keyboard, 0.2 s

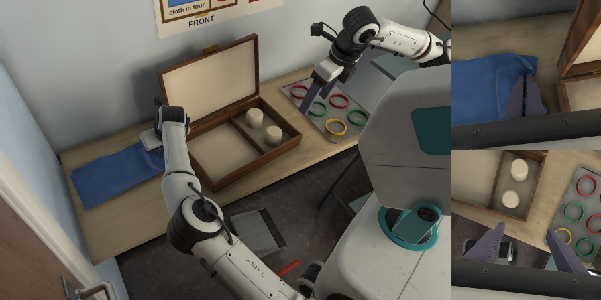R 258 639 706, -15 98 15, 72 0 69, 82. L -188 815 671, -28 89 36, 84 4 54, 4. Base. Camera 1652, 2 77 64, 100 -2 0

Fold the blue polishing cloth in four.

L> d7 r7 w4
